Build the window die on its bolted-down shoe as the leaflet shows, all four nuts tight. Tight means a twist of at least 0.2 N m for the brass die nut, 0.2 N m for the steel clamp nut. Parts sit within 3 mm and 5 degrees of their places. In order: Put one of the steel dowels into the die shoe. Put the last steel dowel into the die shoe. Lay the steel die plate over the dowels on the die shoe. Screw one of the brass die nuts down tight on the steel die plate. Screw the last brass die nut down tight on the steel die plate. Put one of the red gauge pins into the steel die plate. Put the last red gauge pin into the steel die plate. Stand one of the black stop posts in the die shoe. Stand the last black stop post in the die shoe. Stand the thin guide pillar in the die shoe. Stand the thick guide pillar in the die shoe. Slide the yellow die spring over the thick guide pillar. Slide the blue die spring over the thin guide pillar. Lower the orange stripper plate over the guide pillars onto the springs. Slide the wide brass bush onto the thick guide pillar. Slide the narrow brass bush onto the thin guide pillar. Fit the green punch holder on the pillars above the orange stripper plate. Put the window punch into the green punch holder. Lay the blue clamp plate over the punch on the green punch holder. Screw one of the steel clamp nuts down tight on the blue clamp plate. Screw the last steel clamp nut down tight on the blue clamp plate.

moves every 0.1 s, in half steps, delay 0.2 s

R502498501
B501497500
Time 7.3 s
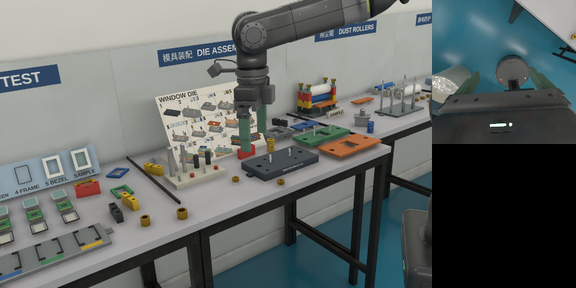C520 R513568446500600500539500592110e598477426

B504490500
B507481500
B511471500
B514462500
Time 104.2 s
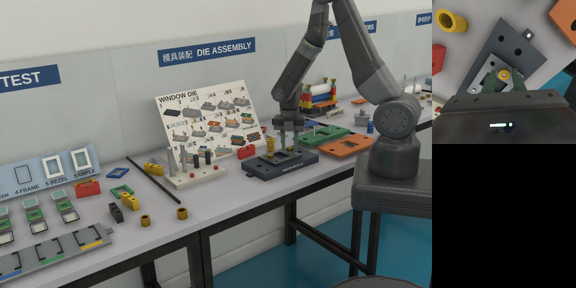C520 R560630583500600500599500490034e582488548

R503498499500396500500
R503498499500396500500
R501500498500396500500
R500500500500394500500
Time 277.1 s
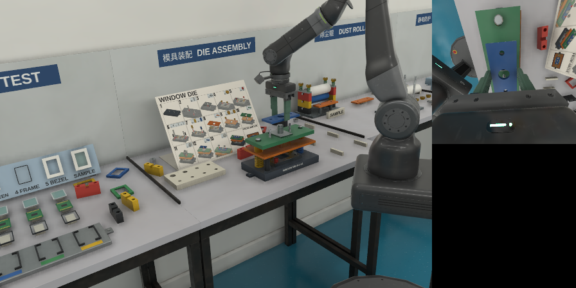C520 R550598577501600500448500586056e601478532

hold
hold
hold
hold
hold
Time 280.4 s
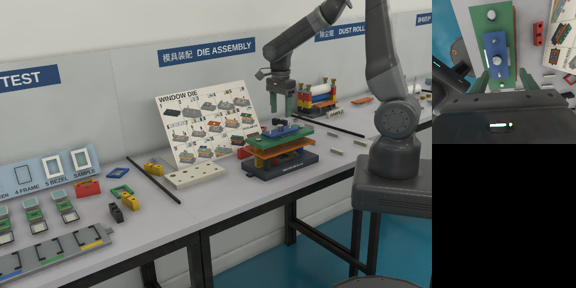C520 R553594587500600500452500588069e602478536

R535530599503512499500
R533530597503512499500
R533530597502512501494
R533530599502512501500
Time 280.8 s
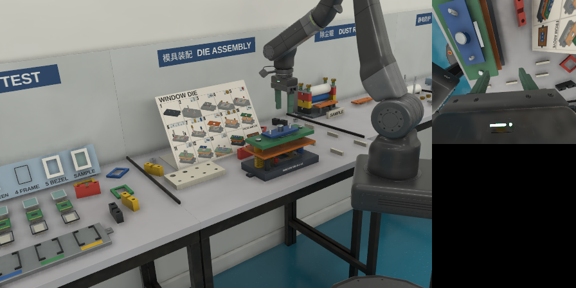C520 R561600609500600499460501592065e597483550

R533528597503512499500
R533528597501512498500
R533530597500512500496
R535530598502512501500
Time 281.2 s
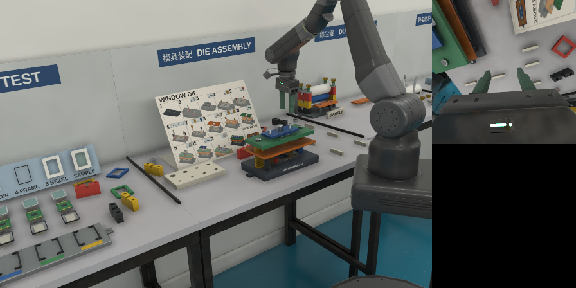C520 R568606631500600499469501595059e594491567

R533528597503512499500
R533526597503512499500
R532528594502512501497
R534528595502512501500
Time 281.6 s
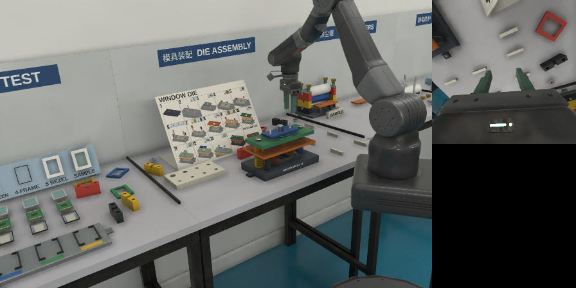C520 R575613654501600499478501597055e594502583

R533528597502512501500
R533528597502512501500
R534528595500510500496
R533528592500510500500
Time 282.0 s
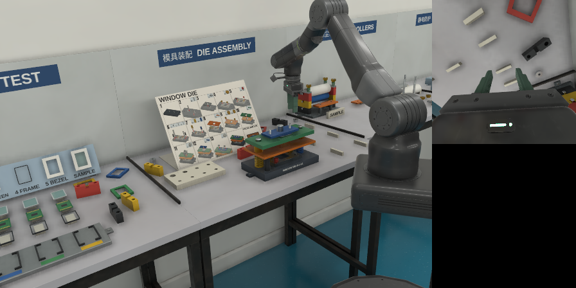C520 R582620676500600500487500599052e596516599

R530532587502512501500
R526538575503510499500
R520544558503508499500
R511540534
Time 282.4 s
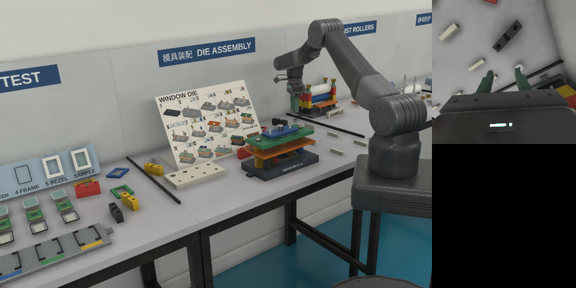C520 R589627696500600499495501600048e598536612

R506530513
R501514503
hold
hold
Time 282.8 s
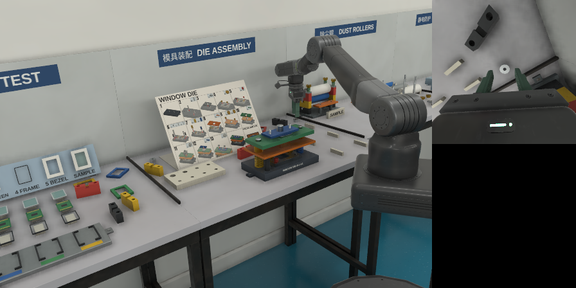C520 R591635703500600500498500600048e599544616

R501498496
hold
hold
R501498498
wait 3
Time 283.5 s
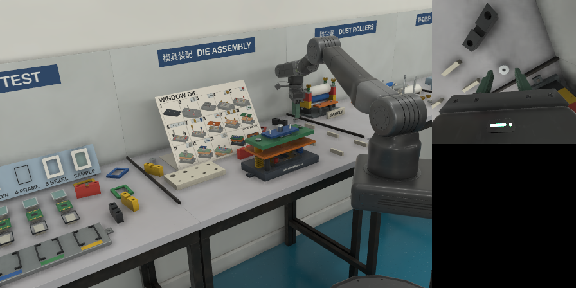C520 R591635703500600500498500600048e599544616

hold
R499496496
hold
R501498496
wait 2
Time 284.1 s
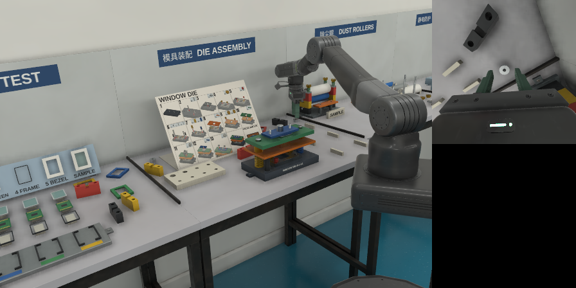C520 R591635703500600500498500600048e599544616

R503512499
R503526499
R503532499
R501524498
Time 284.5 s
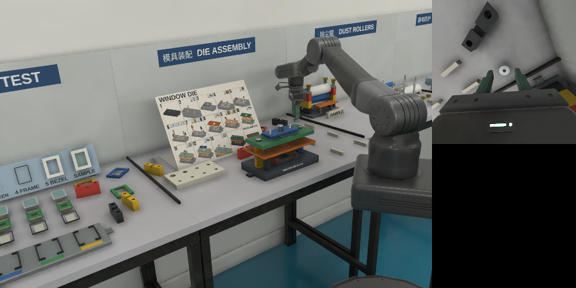C520 R591639703500600500498500600048e599546616

R501512498
hold
hold
R501498496500500500460
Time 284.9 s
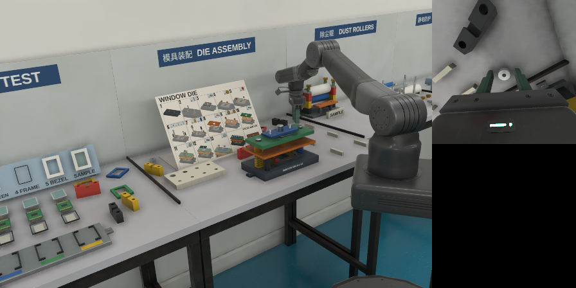C520 R591642703500600500498500600048e599548617

R501498496500500500460
R501498498500500500460
R501498498500500500460
R501498498500500500476
hold
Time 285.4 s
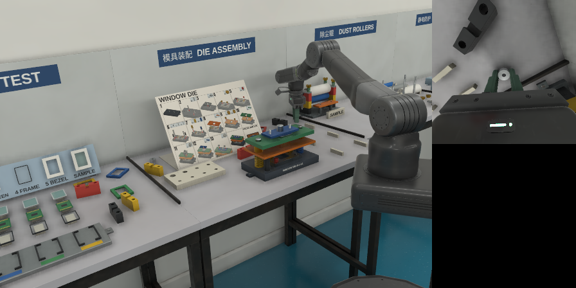C520 R591642703500600500498500600024e599548617

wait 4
R494458481500496500500
R486420461500490500500
R479414439502482501500
R474436425500478500500
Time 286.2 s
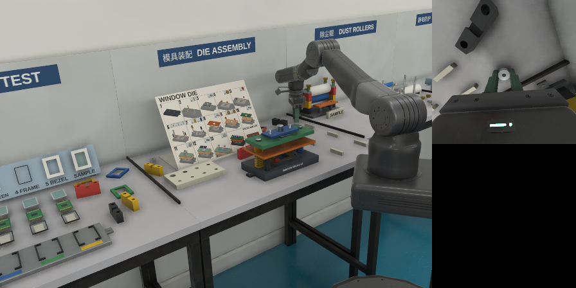C520 R590637701500600500495500600024e598539613

R469448415500476500500
R465456409500474500500
R465464407498472499500
R466468405498472499500
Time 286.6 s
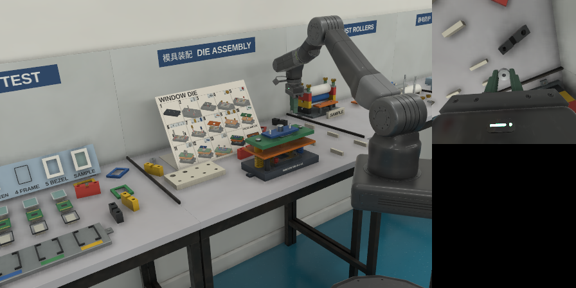C520 R584623684500600501478499598024e596518600

R464472404499472502500
R464472404499472502500
R464472404498472499500
R464472404498470499500
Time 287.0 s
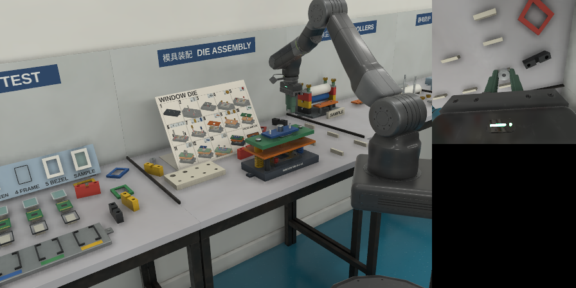C520 R576617663500600501458499591024e594505586

R464474404500470500500
R464474404500472500500
R464472404500472500500
R464472404500472500500
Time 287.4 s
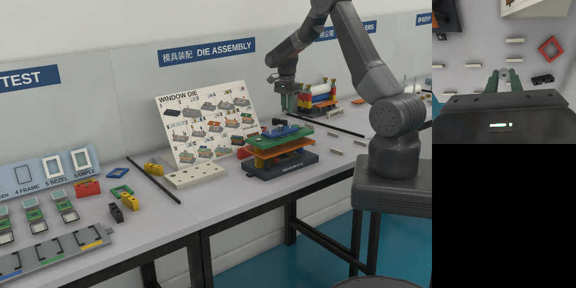C520 R568611643500600501439500579024e592494571

R464474404500472500500
R464474404498472499500
R464472404498472499500
R464472404499472502500
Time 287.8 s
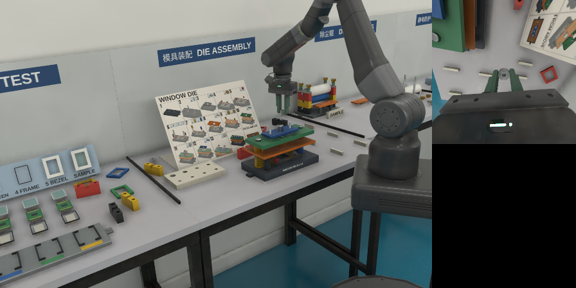C520 R560606622500600501423500564024e593487556

R466474405499472502500
R465476407500472500500
R466478409498474499500
R468480412498474499500
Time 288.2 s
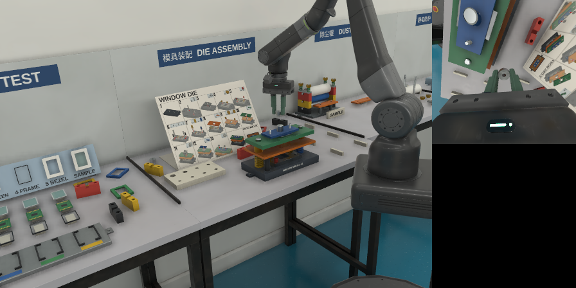C520 R552600601500600501411500546024e595481543

R468486416500474500500
R469492421499476502500
R472502429497478501500
R478512437498482499500
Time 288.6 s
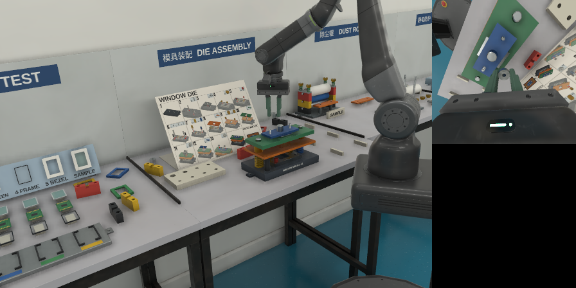C520 R544597582501600501404500527024e598479533

R485522459500488500500
R494524481
R498514495
hold
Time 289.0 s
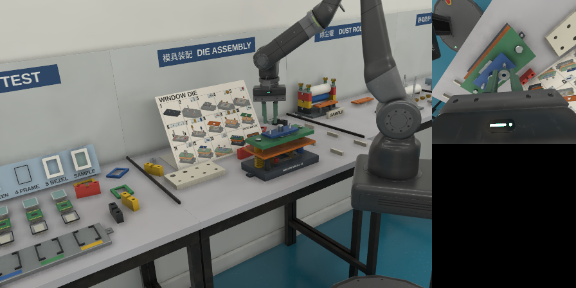C520 R540600571501600501401500516024e595479531

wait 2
R503500499
hold
R502504501500498500500
R502510501
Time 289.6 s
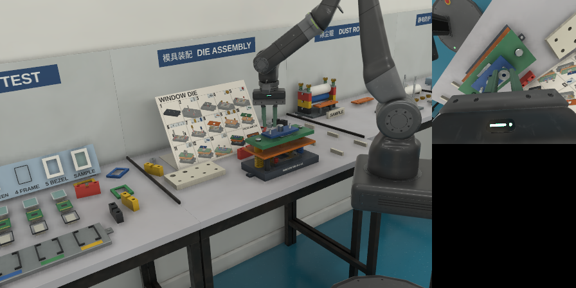C520 R540602570500600501401500516024e595479531

R502512501
R503510499
R503506499
hold
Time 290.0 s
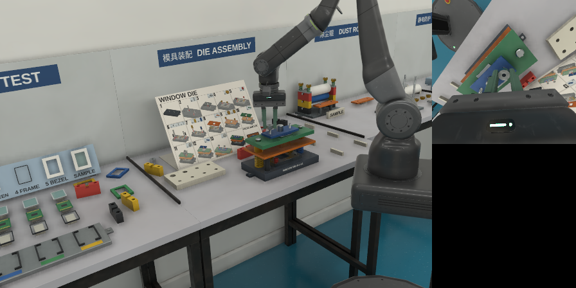C520 R540604571500600501401500515024e593480532

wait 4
R502500501
hold
hold
R500498500
hold
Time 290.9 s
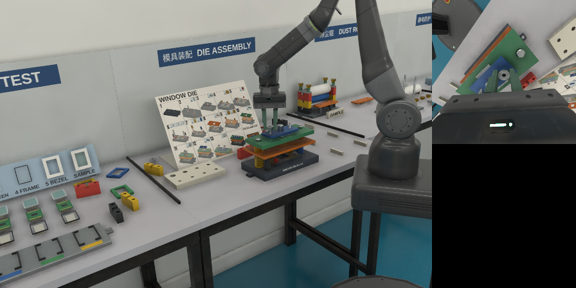C520 R540604571500600501401500515024e593480532

hold
R503506499
R503514499500508500500
R500510500500544500500
R500502500500582500500
R501500498500600500500
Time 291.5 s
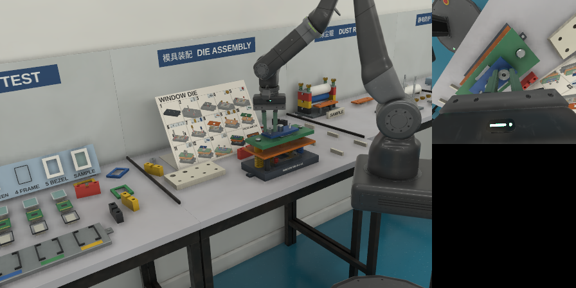C520 R540606571500600500404500529024e591481533

R500500500500602500500
R500500500500602500500
R500500500502604501500
R500500500502604501500
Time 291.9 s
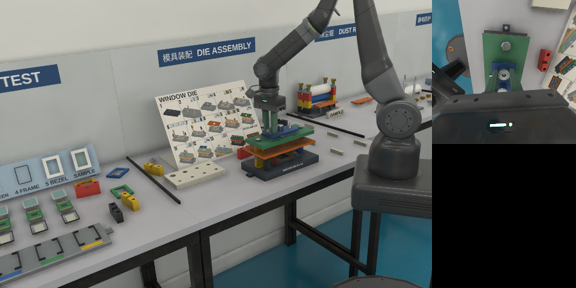C520 R540606571501600500451500587023e591481533

R499500502501602503500
R499500502501602503500
R499500502502604501500
R499500502502604501500
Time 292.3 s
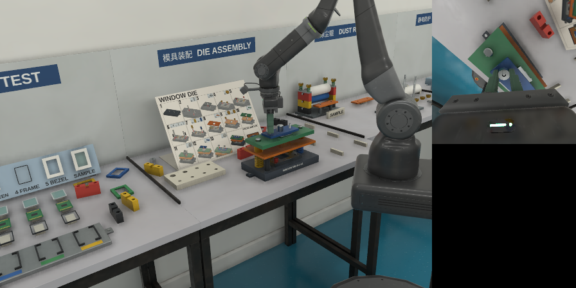C520 R540606570501600500527500596023e591481533

R499500502502602501500
R499500504502602501500
R501500504502604501500
R501500504502604501500
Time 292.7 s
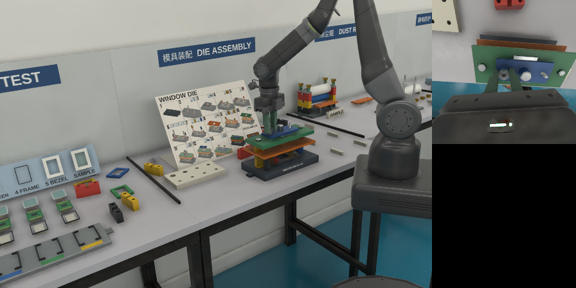C520 R540606570501600500587500549023e591481533

R501500503502602501500
R501500503502602501500
R503500503502604501500
R503500503503604499500
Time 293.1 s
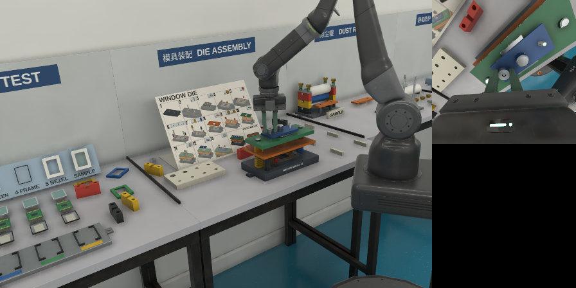C520 R539606570500600500596500473023e591481533

R503500503503602499500
R503500503502602501500
R506500502502604501500
R506500502500604500500
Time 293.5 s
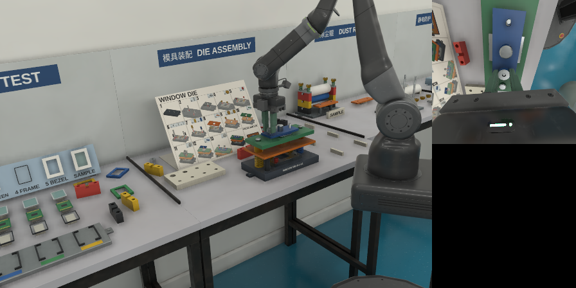C520 R539606571500600500549500413023e591481533

R506500502500596500500
R506500502501558498500
R506500500501520498500
hold
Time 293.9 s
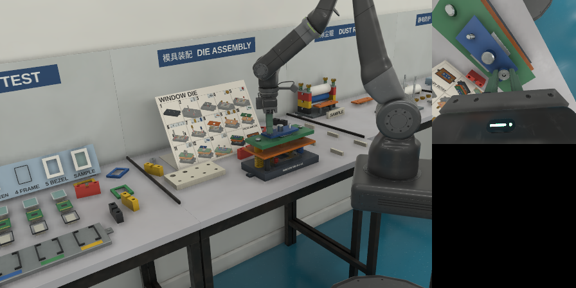C520 R539607571500600500487500401023e591481533

hold
R506500500501500498511
hold
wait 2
R503500499500498500500
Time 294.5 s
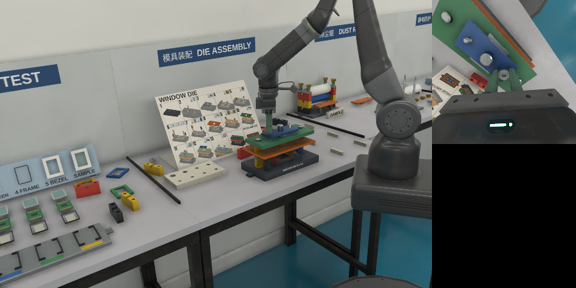C520 R539607571500600500484500401025e591481533

hold
R500498500500498500500
R501496498500486500500
R501496496500468500500
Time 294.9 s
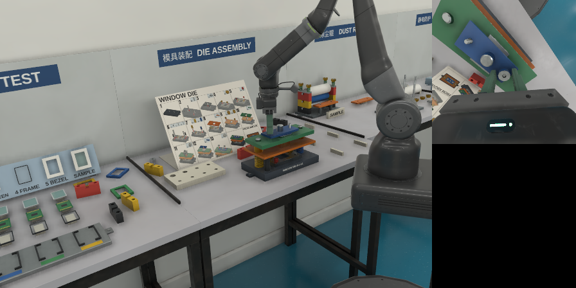C520 R540607571500600500485500401034e591481533

R503498497500438500500
R503498499500412500500
R500498500499400502500
R500498500499396502500
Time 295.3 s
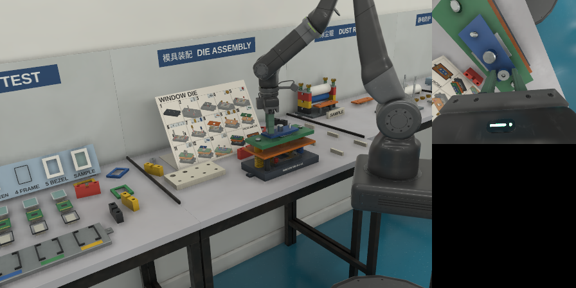C520 R540606570501600500520500402034e591481532

R502500501500396500500
R503500499500396500500
R501498498500396500500
R500498500500398500500
